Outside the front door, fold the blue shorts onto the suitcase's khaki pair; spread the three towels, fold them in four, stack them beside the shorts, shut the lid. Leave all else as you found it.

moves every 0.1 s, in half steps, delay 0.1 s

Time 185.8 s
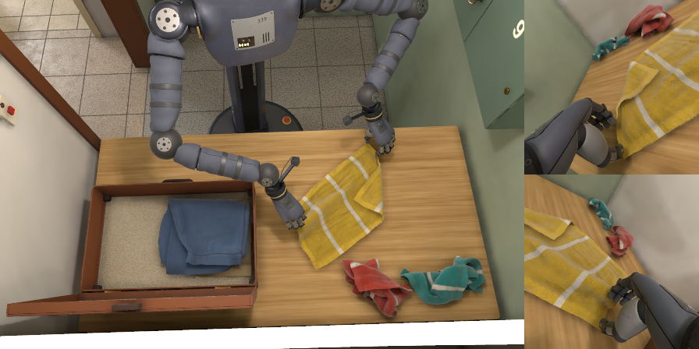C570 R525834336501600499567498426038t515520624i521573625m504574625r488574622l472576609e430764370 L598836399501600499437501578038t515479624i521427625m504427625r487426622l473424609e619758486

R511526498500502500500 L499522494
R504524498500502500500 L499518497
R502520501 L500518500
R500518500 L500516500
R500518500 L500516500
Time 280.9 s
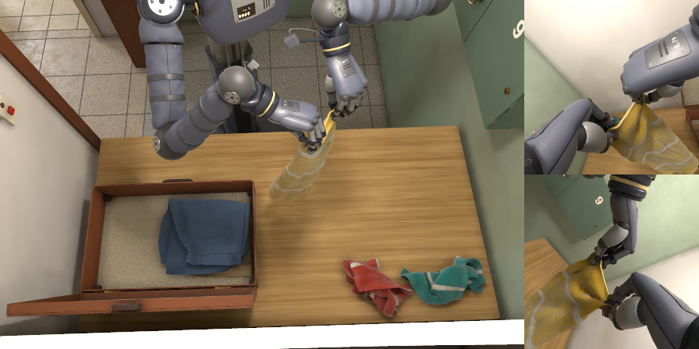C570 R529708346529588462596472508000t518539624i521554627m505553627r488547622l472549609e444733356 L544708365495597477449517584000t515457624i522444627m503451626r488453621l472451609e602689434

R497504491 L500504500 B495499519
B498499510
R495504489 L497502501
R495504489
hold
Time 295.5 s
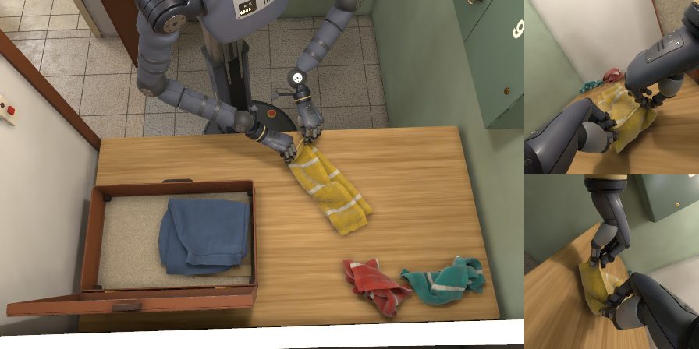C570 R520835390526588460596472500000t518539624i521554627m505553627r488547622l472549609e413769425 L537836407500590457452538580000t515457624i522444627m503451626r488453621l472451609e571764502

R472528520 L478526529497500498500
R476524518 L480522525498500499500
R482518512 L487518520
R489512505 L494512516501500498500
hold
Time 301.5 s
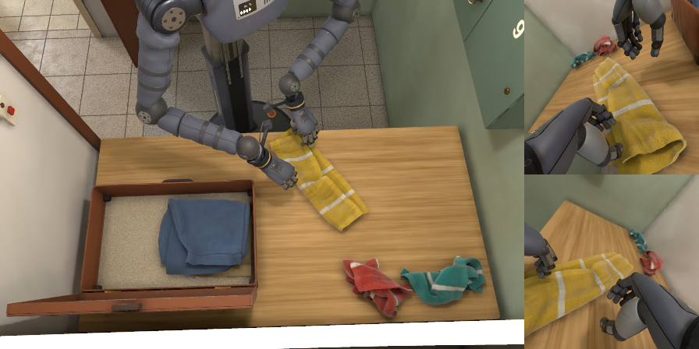C570 R517824368505599510590500457034t515522624i521571625m504571625r488572622l472574609e417765398 L532837409497600495441502581034t515478624i521429625m504429625r488428621l472426609e568767492

R517500471507512497500 L501518498e501500491
R516500477505510496500 L500518500
R512500479505510496500 L501518498
R510500482502508497500 L500518500
R509500487501506498500 L500516500
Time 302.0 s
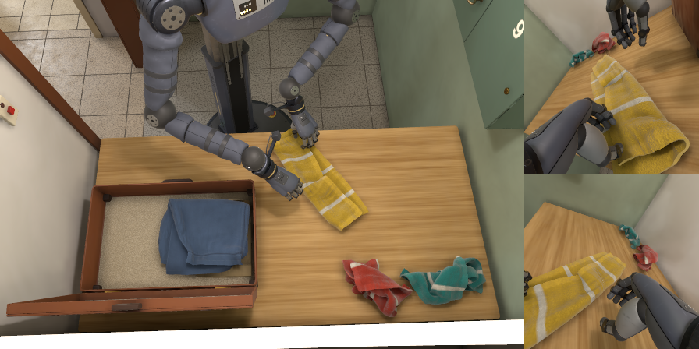C570 R522824360510598516585500448034t515522624i521571625m504571625r488572622l472574609e423766396 L533842408497600495441502581034t515478624i521429625m504429625r488428621l472426609e567767491

R506500492503504499500 L500512500
hold
R501500498500502500500
hold
Lm500499501
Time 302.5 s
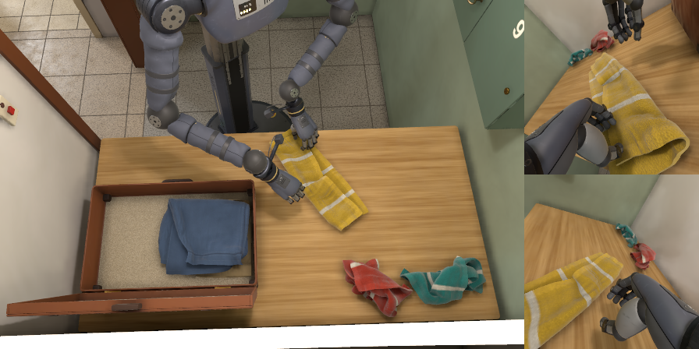C570 R523824358511598517583500445034t515522624i521571625m504571625r488572622l472574609e425766395 L533844408497600495441502581034t515478624i521429625m504429625r488428621l472426609e566768490

Lt500496500i500503500m500503500r500504500l500504500
L500502500m500504500r500505500l500505500
L500504500t500496500i500504500m500505500l501505500
Lt500496500i500504500m500505500r500505500l501506500
Lm500505500r500505500l500506500
Lt500496500i500504500m500505500r500505500l500505500
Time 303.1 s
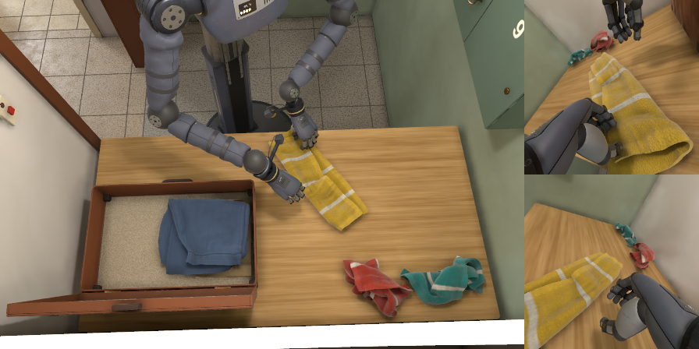C570 R523824358511598517583500444034t515522624i521571625m504571625r488572622l472574609e425766396 L533844408497600495441502581026t515475624i521433625m504433625r488433621l473432609e566768490

Lt500496500i500504500m500505500r500505500l500505500
Lt500495500i500504500m500505500r500505500l500505500
Lt500495500i500504500m500505500r500505500l500505500
Lt500494500i500504500m500505500r500505500l500506500
L501500503t500494500i500504500m500506500r500505500l500506500
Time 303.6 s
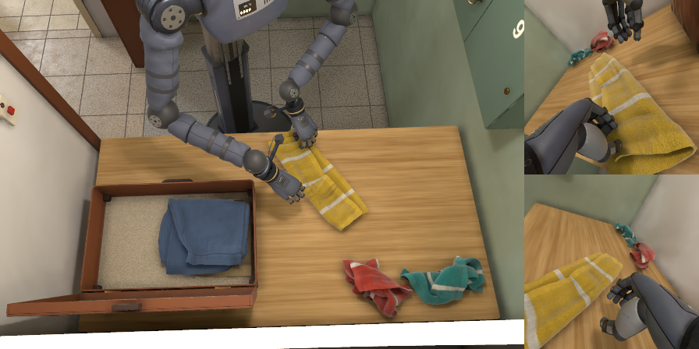C570 R523824358511598517583500444034t515522624i521571625m504571625r488572622l472574609e425766396 L532844408497600495441502581017t515471625i521439625m504440626r488441622l472441609e566768490

L501496503t500493500i500505500m500506500r500505500l500506500
L498492503t500492499i500505500m500506500r500505500l500506500
L498488503t500491499i500506500m500507499r500505500
L497488505502500501500t500495499i500507500m500508499r500505500
L496488507503500502500i500507499m500503498r500504500
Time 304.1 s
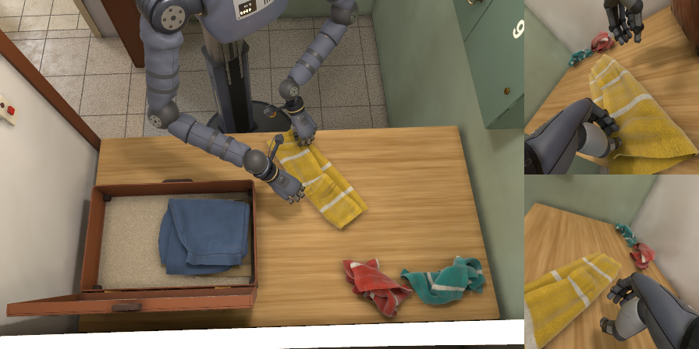C570 R523824358511598517583500444034t515522624i521571625m504571625r488572622l472574609e425766396 L532843409497600495441502581009t516467626i521443626m504444627r488449622l472450610e567767491

L494488508505500503500i500508498
L494490508505500503500t500480494i499510496m501507497
L493490510505500503500t503465484i498517492m501512495l500501500
L493492510505500503500t506452472i497524487m502516492
L493492507
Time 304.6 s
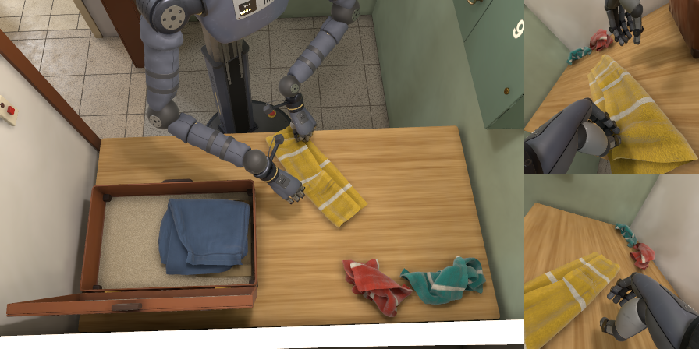C570 R523824358511598517583500444034t515522624i521571625m504571625r488572622l472574609e425766396 L531840411494600499441497581000t516464625i521448626m503448626r488453622l472451609e568767492

L496496507503500502500i497526486
L498498503
Lt506454472i497528486m503513493
hold
hold
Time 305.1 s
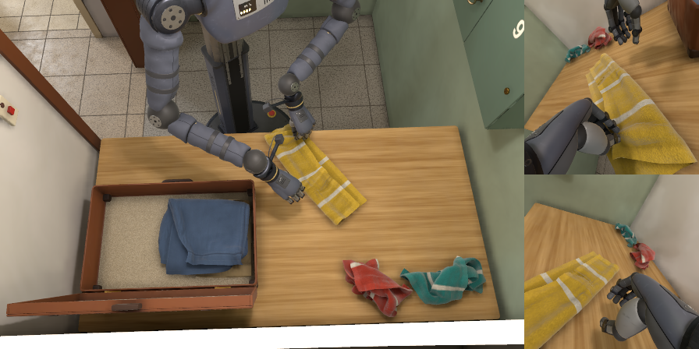C570 R523824358511598517583500444034t515522624i521571625m504571625r488572622l472574609e425766396 L530839412493600501441495581000t516461625i521447626m503451625r488453622l472451609e568767492

Lt506454472i497529485m502515492
Lm501515492
hold
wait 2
L499502502498500499500
L501506503
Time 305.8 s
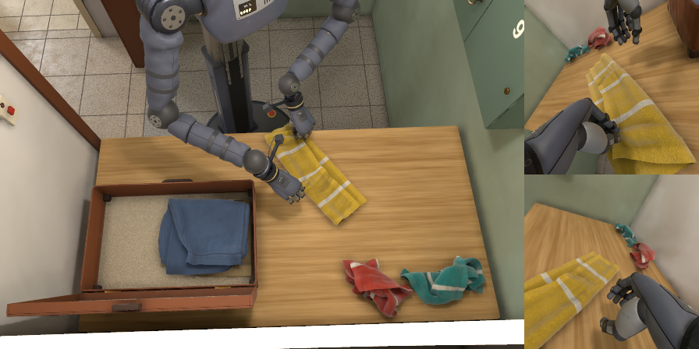C570 R523824358511598517583500444034t515522624i521571625m504571625r488572622l472574609e425766396 L530839412493600501441495581000t516461625i521448626m504451626r488453622l472451609e568767492

L501510503497500498500
L503512502497500498500
L502514504497500498500
L503514502497500498500
L502510501497500498500
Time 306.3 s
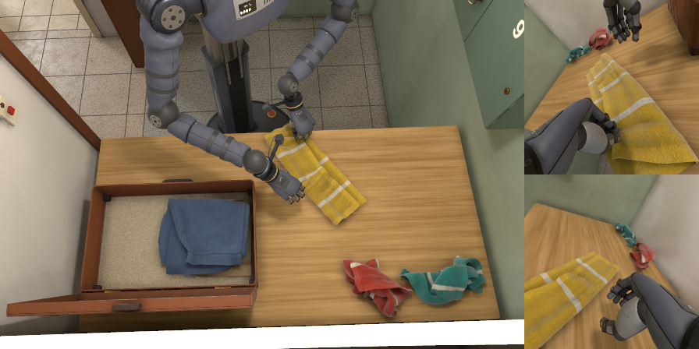C570 R523824358511598517583500444034t515522624i521571625m504571625r488572622l472574609e425766396 L530841413495600499441498581000t516461625i521448626m504451626r488453622l472451609e567767493

L500506500497500498500
L500504500
L500502500
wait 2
L498500503t505458476i497525487m501511493r499498500l500498500
L497500505t502479490i499508495m500498497r499489501l498490501e504498498
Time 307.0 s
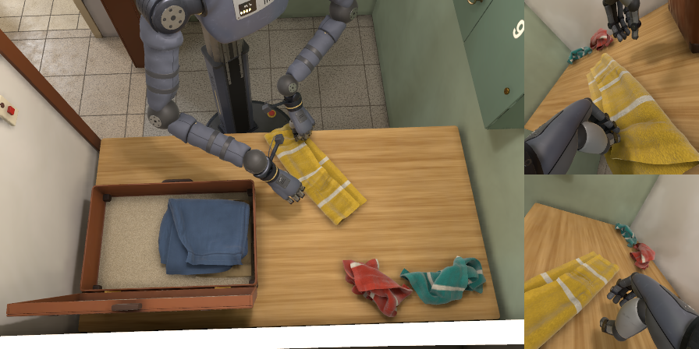C570 R523824358511598517583500444034t515522624i521571625m504571625r488572622l472574609e425766396 L530843413496600497441500581000t516461625i521448626m504451626r488453622l472451609e566767494

L496500507t499506498i500487500m500485499r499476502l499479501
L497500505t498517500i499483500m499481500r500483500l501478500
L496500507t498522500i499482498m500480500r501491499l502485499
L496500507t499517501i499486498m500485500r501494498
L496500507t500506500i499491498m500490499l500497499
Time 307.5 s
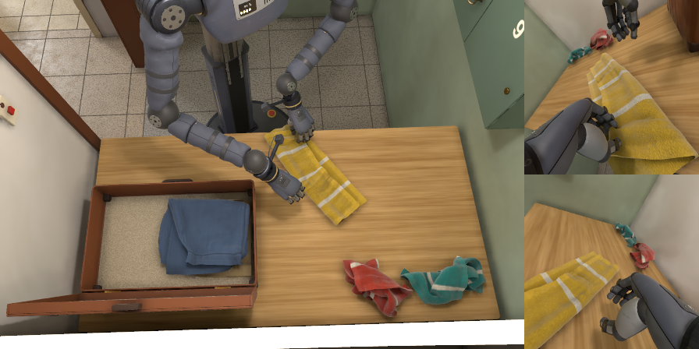C570 R523824358511598517583500444034t515522624i521571625m504571625r488572622l472574609e425766396 L529843414496600497441500581026t515473624i521431626m504432625r487433622l472429610e567767494

L497500505t500500501i500499500m500499500
L497500505i500504501m500504500l500499500
L496500507t501486498i500504501m500502500
L496498507t503471491i500511498m500505499l500501500
L497498505t504465487i500515496m500508498r500502500l500502500
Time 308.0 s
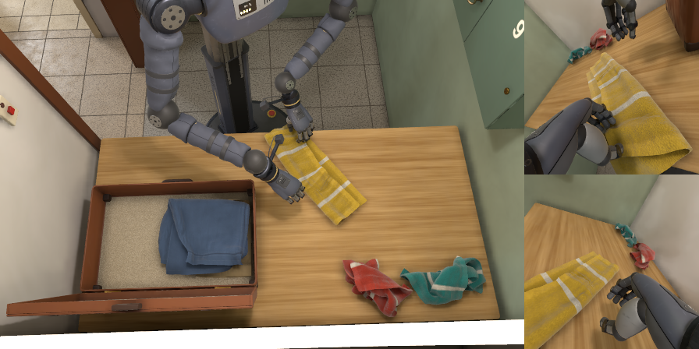C570 R523824358511598517583500444034t515522624i521571625m504571625r488572622l472574609e425766396 L528843416496600497441500581034t515476624i521427625m504427625r488428621l472426609e566767495

L498500503t499511502i500499501m500501501r500500501l501500500
Ll500499500
Lt498529508r500499500l500499500
Lt499512502
Lt500503500
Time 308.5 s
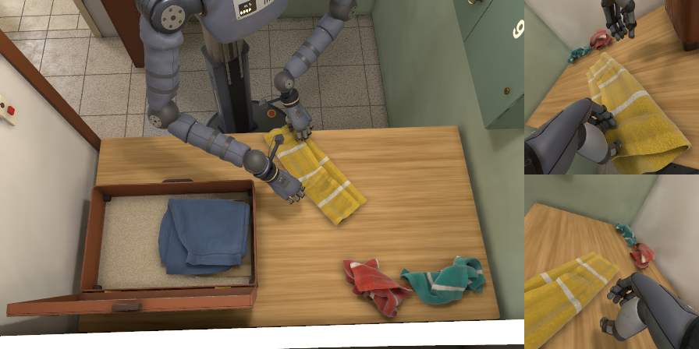C570 R523824358511598517583500444034t515522624i521571625m504571625r488572622l472574609e425766396 L528843417496600497441500581031t515475624i521429626m504429625r488428622l472426609e566767496

L500494500
L500486500499502502500
L503480499499504502500
L506474499499504502500
L514470493498506503500
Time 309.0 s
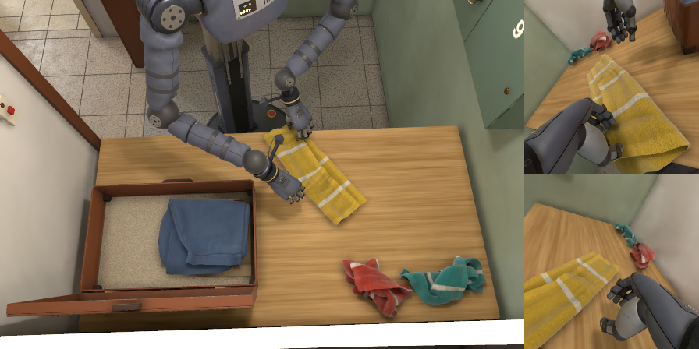C570 R523824358511598517583500444034t515522624i521571625m504571625r488572622l472574609e425766396 L528840417495600496442500581034t515478624i521429626m504428625r488428621l472426609e567767496

L524472485495508504500
L536476479495508504500e541478496
L545478473494508506500e548474494
L551478471494510506500
L552478470494510506500
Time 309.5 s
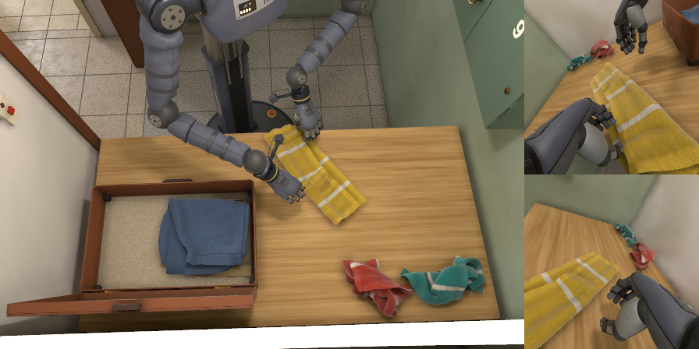C570 R523824358511598517583500444034t515522624i521571625m504571625r488572622l472574609e425766396 L535833412491599493448502585035t515478624i521429626m504428625r488428621l472426609e576762496

L550480469494508506500
L549484470494508506500
L546492471494510506500
L543498469495512504500
L535500473495510504500
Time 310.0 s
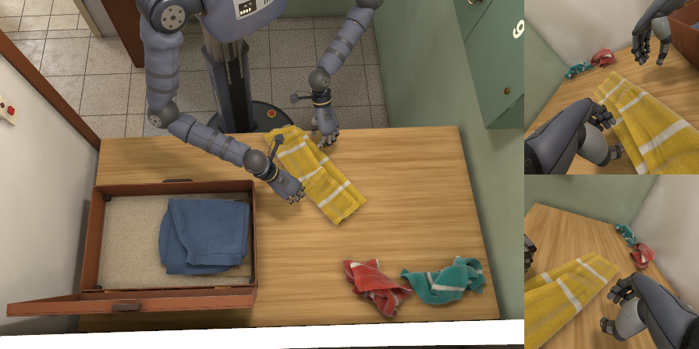C570 R523824358511598517583500444034t515522624i521571625m504571625r488572622l472574609e425766396 L548829404485598488455504589035t515478624i521429626m504428625r488428621l472426609e586755495

L525502481496506502500
L514502490497504501500
Le506494494
hold
hold
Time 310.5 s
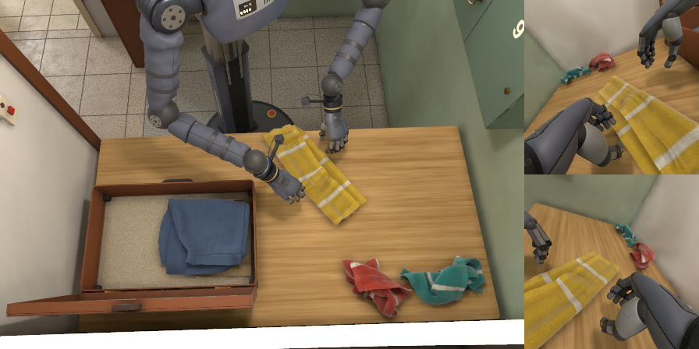C570 R523824358511598517583500444034t515522624i521571625m504571625r488572622l472574609e425766396 L554829399483598486461506592035t515478624i521429626m504428625r488428621l472426609e590752493

hold
hold
R505506511498500499500 L499504497
R511514519498500496500 L498510492
R518524534498500496500 L498516484
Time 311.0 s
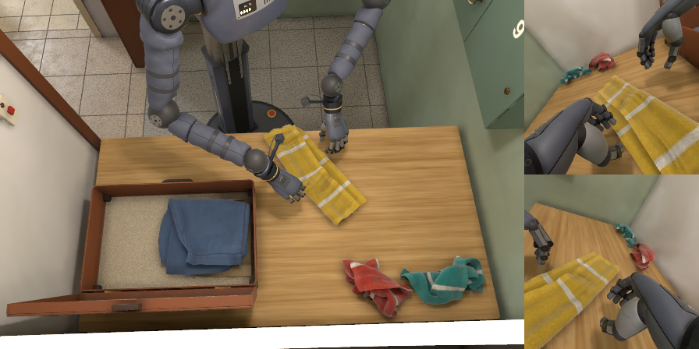C570 R524825359512598517583499444034t515522624i521571625m504571625r488572622l472574609e426766396 L554830399483598486461506592035t515478624i521429626m504428625r488428621l472426609e590752493

R524530540498502496500 L499520480
R526534544496502495500 L501522481
R523534542496502495500 L501522481
R520532535 L498522484
R519530530 L499522487
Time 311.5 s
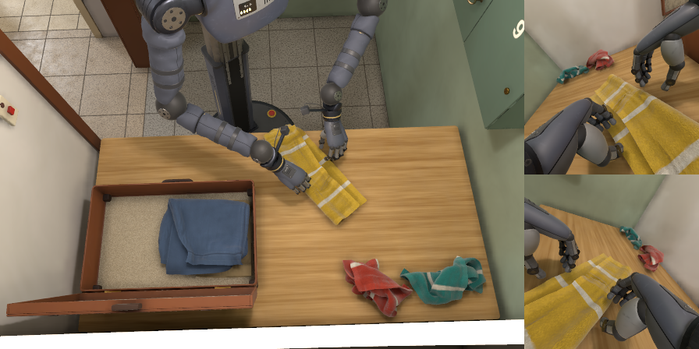C570 R530833370516598514582494443034t515522624i521571625m504571625r488572622l472574609e430770405 L554835394483598486461506592035t515478624i521429626m504428625r488428621l472426609e587755488

R514528522 L498522492
R510526514 L497522493
R506522509 L499522497
R502520504 L501522498
R499520502 L498520499
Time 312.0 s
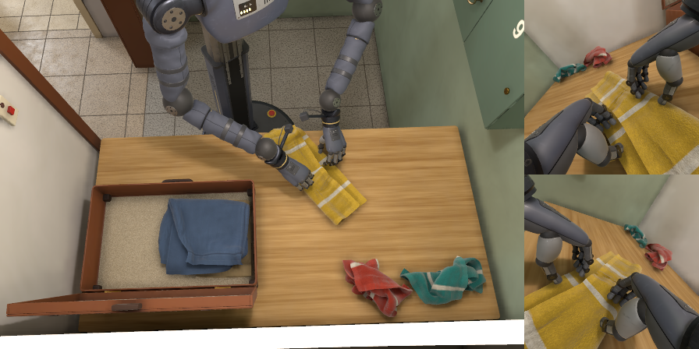C570 R533841374516598514582495443034t515522624i521571625m504571625r488572622l472574609e434772409 L554842392483598486461506592035t515478624i521429626m504428625r488428621l472426609e583758486

R500518500 L498518499
R500516500 L500514500
R500512500 L500510500
hold
hold
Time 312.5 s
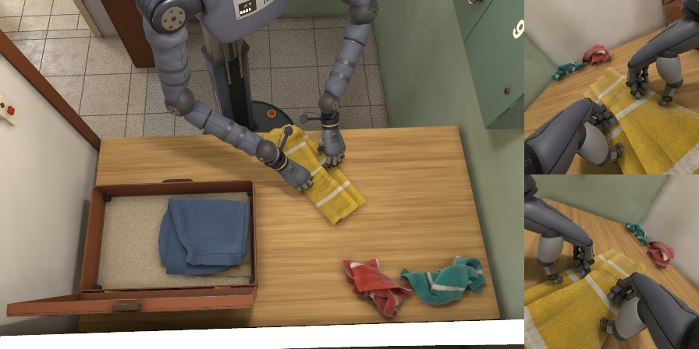C570 R533844374517598514582494443034t515523624i521571625m504571625r488572622l472574609e436772409 L554845392483598486461506592035t515478624i521429626m504428625r488428621l472426609e580760485

R500504500500500500500t500504500i500497500m500496500r500496500l500495500 Lt500496500i500505500m500504500r500504500l500504500
Ri500496500m500495500r500495500 Li500506500m500505500l500505500
Rt500504500i500496500r500495500l500495500 Lt500496500i500506500m500505500r500505500l500505500
Rt500504500i500496500m500495500r500495500l500495500 Lt500496500i500507500m500505500r500505500l500505500
Rt500504500i500496500m500495500r500495500l500495500 Lt499496500i500506500m500505500r500505500l500505500
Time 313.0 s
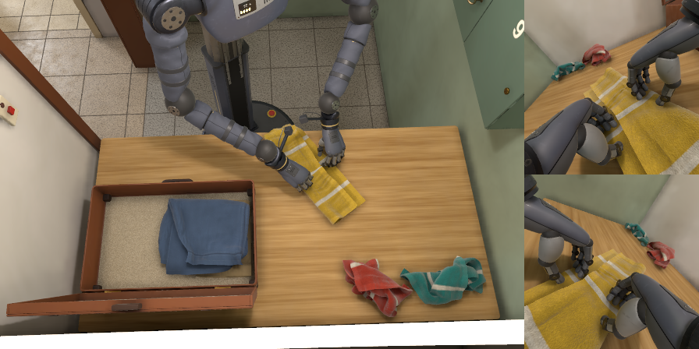C570 R533844374517598514582494443026t515526624i521568625m504567625r488568622l472569609e436772409 L554845392483598486461506592026t516475624i521435626m504433625r488433621l472431609e580760485

Rt500504500i500496500m500495500r500495500l501495500 Li500507500m500505500r500505500l500505500
Rt500504500i500496500m500495500r500494500l501495500 Lt499496500i500507499m500505500r500505500l500505500
Rt500504500i500496500m500495500r500494500l500495500 Lt500496500i500507499m500505500r500505500l500505500
Rt499505500i500496500m500495500r500494500l500495500 Lt500495500i500506500m500505500r500505500l500505500
Rt499505500i500495500m500494500r500494499l500495500 Lt500495500i500504500m500505500r500505500l500506500
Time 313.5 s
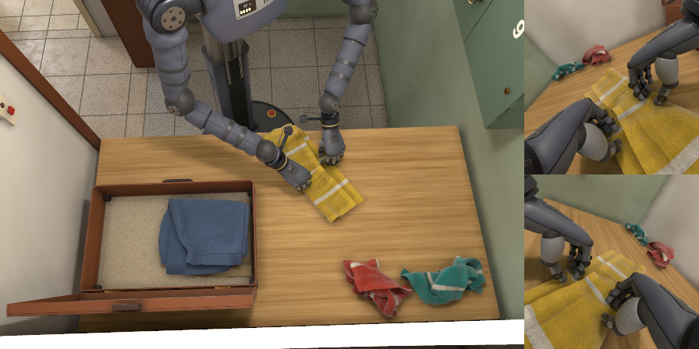C570 R534844374517598514582494443016t516530625i521561625m504560626r488561622l472561609e436772409 L554845391483598486461506592013t515470624i521445625m504440625r488440622l472439609e580760485

Rt499505500i500495500m500494500r500493499l500495500 Lt500495500i500505500m500505500r500505500l500506500
Rt499505500i500495500m500494500r500494499l500495500 L501506503t500495500i500506499m500505500r500505500l501506500
Rt499506500i500495500m500494499r500494500l500495500 Lt500494500m500505500r500505500l501506500e504498498
Rt499507499i500494500m500493499r500495500l500495500 Lt499493500m500506500r500506500l500506500
Rt499503499i500493499m500493499r500495500l500495500 Lt500492499m500506499r500506500
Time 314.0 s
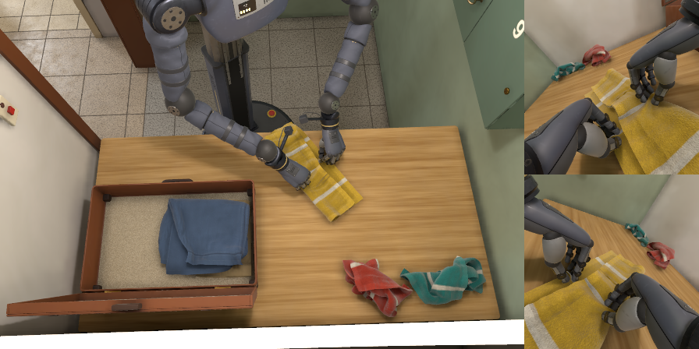C570 R534844374517598514582494444007t516534626i521556626m504554626r487553622l472553609e436772409 L553845391483598486461507592004t516466625i521450626m504446626r488447622l473448610e581760484

Ri500492499m500498499r500495500 Lt500497499m500507499r500506499
Rt499507498i500495498m500497498 Lt500485496i499508498m500504498
Rt501524492i499489495m500494496 Lt503469487i498517493m501508496
Rt504539482i498481491m501489494 Lt505454475i497524487m501511493
Rt506549472i497474487m501486492 Lt506452471i497526486m501513493
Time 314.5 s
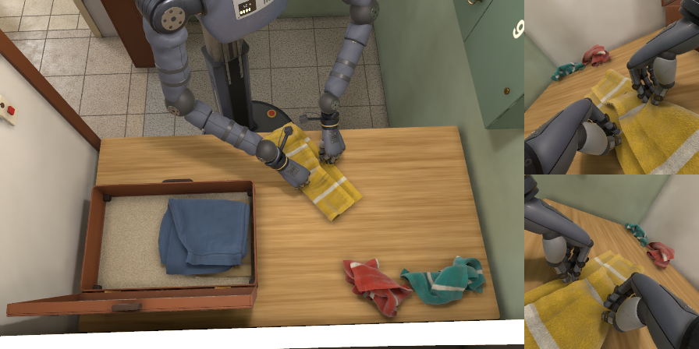C570 R534844374517598514582494443003t516534625i521553626m504552626r487548622l472549609e436772409 L553845391483598486461507592000t516464626i522450625m504449626r488453621l472451609e581759484

Rt506547472
Li496527485
Ri497474486 Lt506453472i496528485
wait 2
R500502500 L503502502t506453472m502511494
R500498500 L502498501
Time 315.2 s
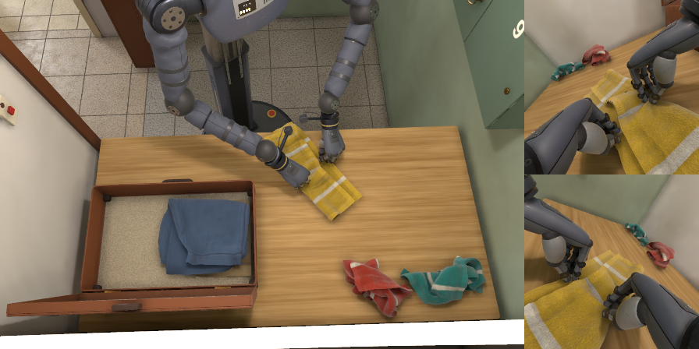C570 R533844374517598514582494443000t517538625i522553626m506553626r487548622l472549609e436772409 L553845392483598486461506592000t516462625i522449626m503452624r488454621l472451609e581759484

R500492500 L503492499
R500486500 L503486499t505453471
R498480499 L500480500
R499476497 L500476500
R502472497 L504470498
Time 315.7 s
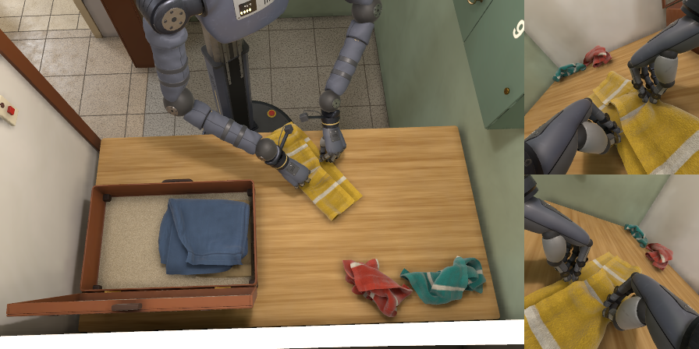C570 R533841374517598514582494443000t517539624i522553626m506553626r487547622l472549609e435772410 L554841392483598486461506592000t517462625i522448626m505451625r488454621l472451609e583758485

R503468495 L505468496
R503466495 L503466495
R503466495 L503466495
R503464495 L502464497
R503464495 L504464498e521482497
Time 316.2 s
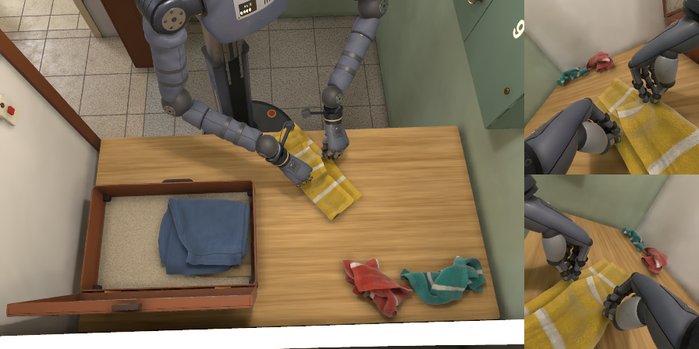C570 R534832373516598514582494443000t517539624i522553626m506553626r487547622l472549609e433771409 L555833391483598486461506592000t517462625i522448626m505451625r488454621l472451609e587755486

R502464497 L505466496
R502466497 L503468495
R502472497 L502472497
R502480497 L502478497
R501490498
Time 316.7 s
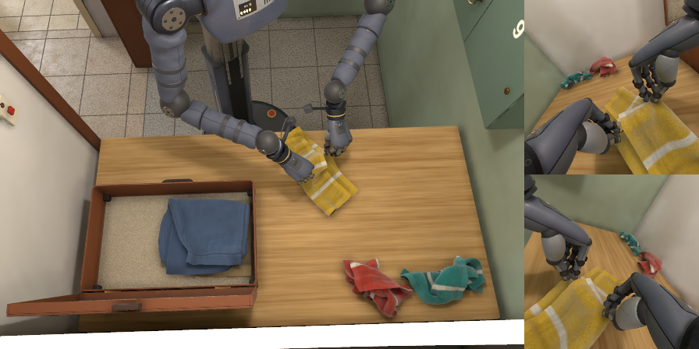C570 R535823372517598514582494443000t517539624i522553626m506553626r487547622l472549609e432771408 L556824390483598486461506592000t517462625i522448626m505451625r488454621l472451609e591751486

hold
L500500500
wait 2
R500492500 L500492500
R500482500 L500482500
R501468498 L501470498
R502458497 L501458498
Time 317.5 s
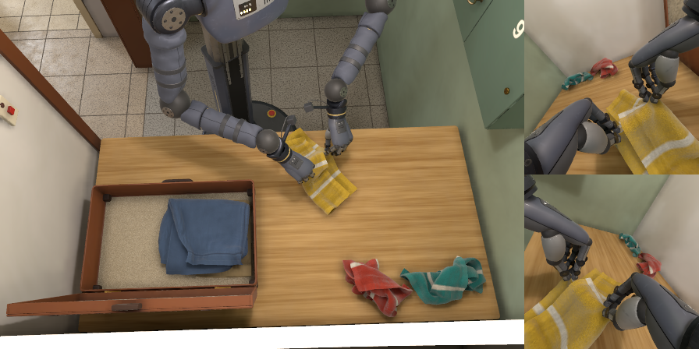C570 R535821372517598514582494443000t517539624i522553626m506553626r487547622l472549609e432771407 L556821390483598486461506592000t517462625i522448626m505451625r488454621l472451609e592750486

R502452497 L503452499
R501452498 L501452498e519478496
R501452498 L502452497
R501452498 L502452497
R501452498 L502452497
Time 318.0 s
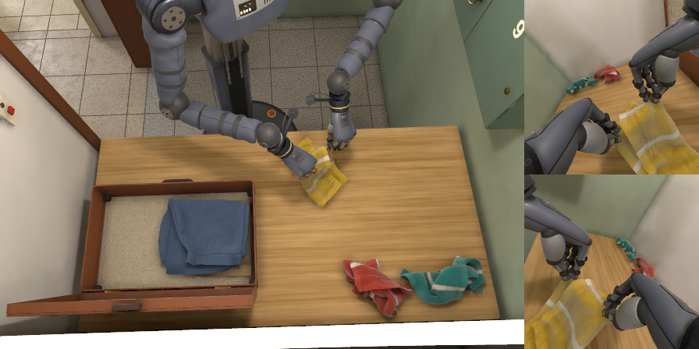C570 R535808371517598514582494443000t517539624i522553626m506553626r487547622l472549609e432770405 L556809389483598486461506592000t517462625i522448626m505451625r488454621l472451609e597746486

R502452497 L501452498
R502452497 L502452497
R502452497 L502452497
R504454491500498500500 L500456493500498500500
R503458485 L499458487499496502500e510486485
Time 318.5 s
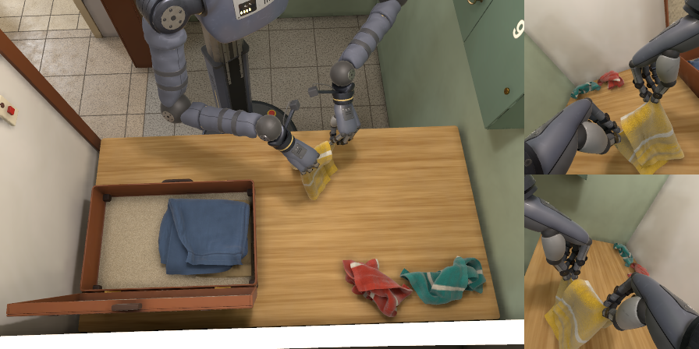C570 R536796370517598514582494443000t517539624i522553626m506553626r487547622l472549609e434770402 L557796388483598486461506592000t517462625i522448626m505451625r488454621l472451609e600741485

R503464478497494501500 L498464482498494503500
R506468473497492501500 L498468477498492503500
R506470470497492501500 L497470476498490503500
R504470469496492499500 L498468474496490502500
R502470468494492501500 L498470474496490502500
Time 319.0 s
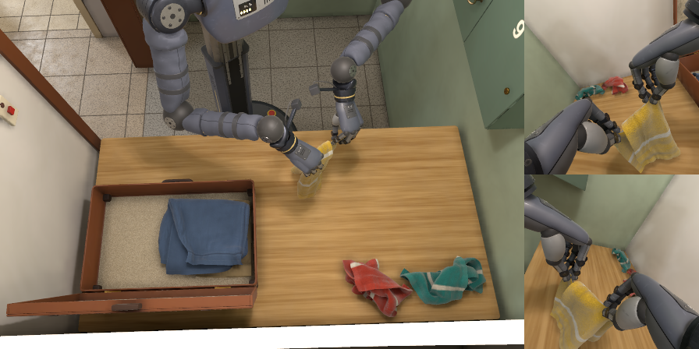C570 R537786364516598513585493448000t517539624i522553626m506553626r487547622l472549609e437767394 L557786383482597483455507589000t517462625i522448626m505451625r488454621l472451609e601740480

R505470467494492501500 L496470473495490504500
R505470467497492501500 L497470476495490504500
R505470467497492501500 L497470476496490502500
R504470469496492499500 L498470474496490502500
R504470469496492499500 L496470473498490503500
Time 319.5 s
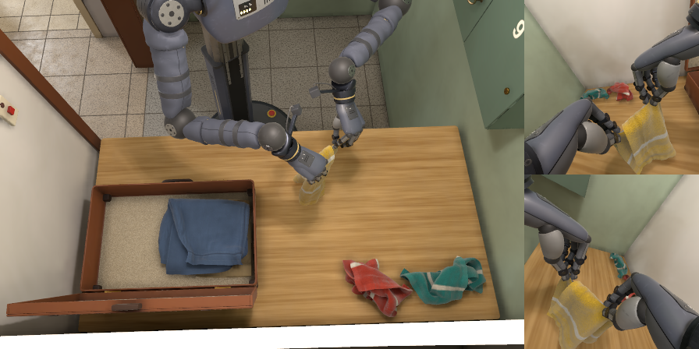C570 R539778355514598510589492455000t517539624i522553626m506553626r487547622l472549609e440762385 L556778376481596478446509584000t517462625i522448626m505451625r488454621l472451609e599741474

R504470469497492501500 L498470474498490503500e496496471
R505468467497492501500 L498470474496490502500e496494471
R505470467496492499500 L497470476496490502500
R506470470494492501500 L495470475495490504500
R504470469496492502500 L496470473495490504500
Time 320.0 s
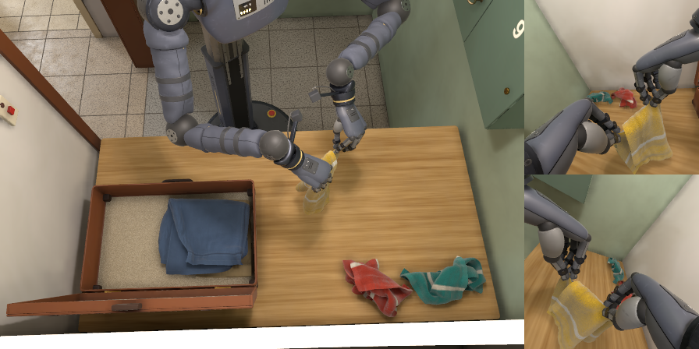C570 R540770346514599507592490462000t518539624i522554626m506553626r487547622l472549609e443757377 L555770369481594473438510578000t516462625i522448626m505451625r488454621l472451609e597740466

R504468469497492501500 L498470474496490502500
R505470467496492499500 L497470476498490503500
R505472467496492499500 L497472476498490503500
R503474473497492501500 L497474479496492502500
R502480482497494501500 L498480484496494502500
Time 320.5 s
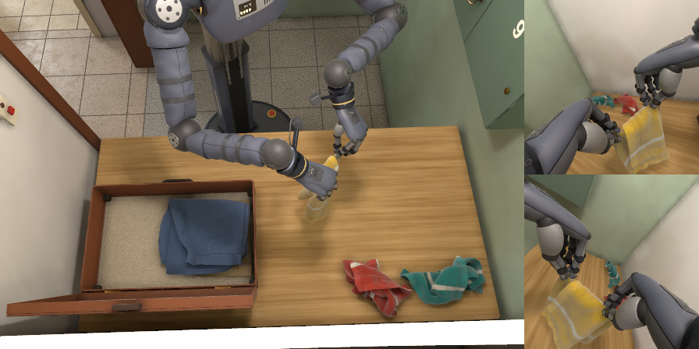C570 R541762338512599505595490470000t518539624i522554626m506553626r487547622l472549609e447751370 L554762362481593468431510572000t516461625i522448626m505451625r488454621l472451609e594740459

R502488489 L498488492499496502500
hold
R500498500
hold
hold
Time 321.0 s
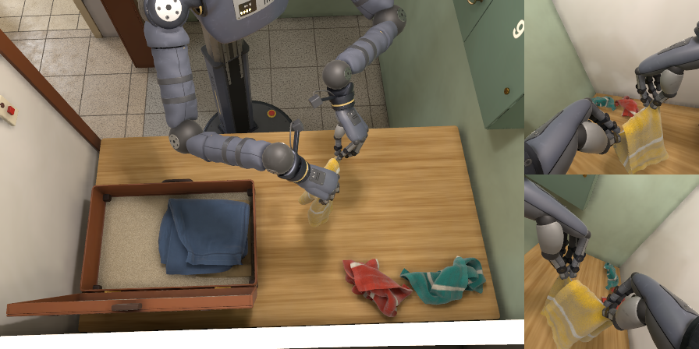C570 R542759335512599504596490472000t518539624i522554626m506553626r487547622l472549609e448749368 L554759359481592466429510569000t516461625i522448626m505451625r488454621l472451609e592740456

hold
hold
hold
hold
hold
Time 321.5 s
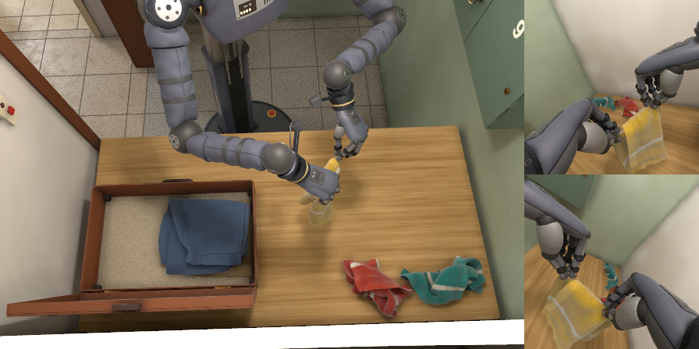C570 R542759335512599504595489472000t518539624i522554626m506553626r487547622l472549609e448749368 L554759359481592466429510569000t516461625i522448626m505451625r488454621l472451609e593740456

hold
hold
hold
hold
hold
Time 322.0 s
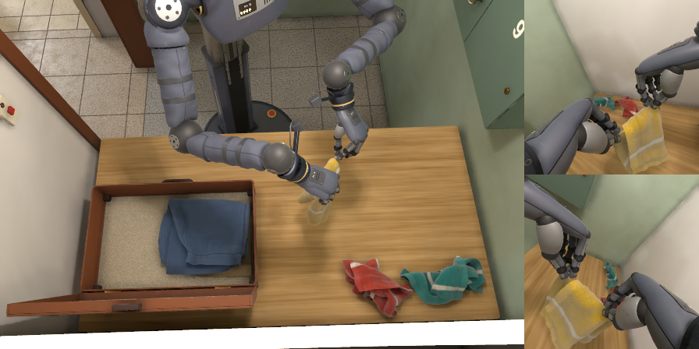C570 R542759335512599504595489472000t518539624i522554626m506553626r487547622l472549609e448749368 L554759359481592466429510569000t516461625i522448626m505451625r488454621l472451609e593740456

hold
hold
hold
hold
hold
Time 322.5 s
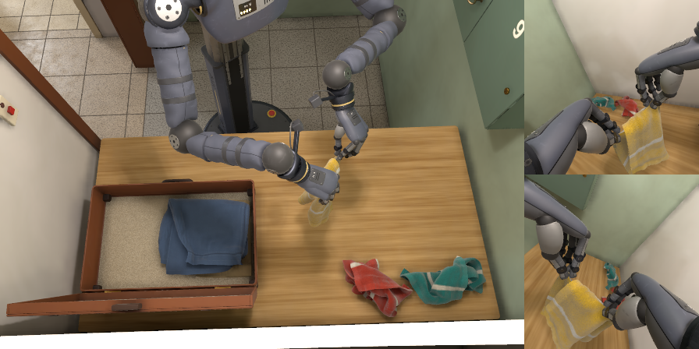C570 R542759335512599504595489472000t518539624i522554626m506553626r487547622l472549609e448749368 L554759359481592466429510569000t516461625i522448626m505451625r488454621l472451609e593740456

hold
B501500496
B503500488
B506500478
R498500496 B509500469
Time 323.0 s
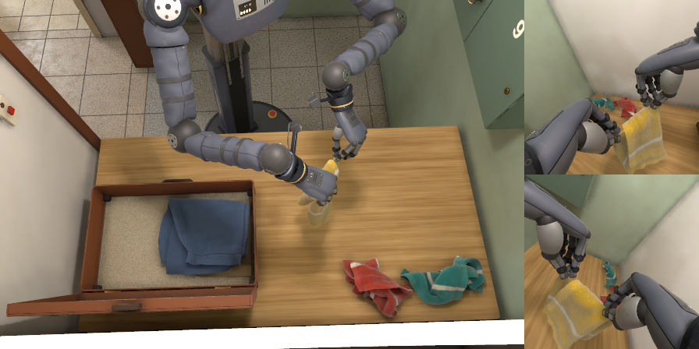C570 R539759333512599503595489470000t518539624i522554626m506553626r487547622l472549609e447749368 L552759357480592467430510571000t516461625i522448626m505451625r488454621l472451609e593740454

L498502496 B511500460
L498502496 B513499452
R496500499 L497500498 B516499445
B518499440
B519499434
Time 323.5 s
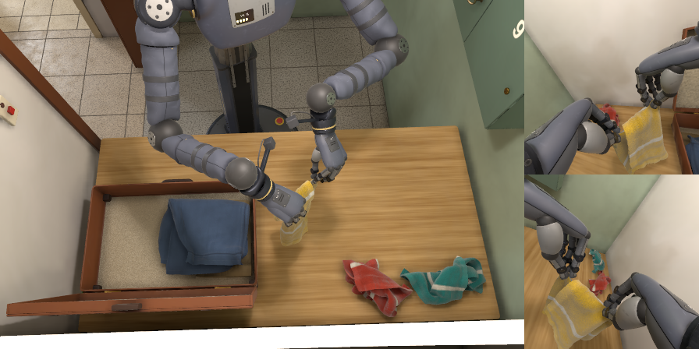C570 R517759318513599501588489454000t517539624i522554626m506553626r487547622l472549609e434749368 L534759340474592471444510582000t517461625i522448626m505451625r488454621l472451609e591740430

L498500499 B520499428
R498500499 B521498424
Rt505543474 B522498421
B523498419
B523498419
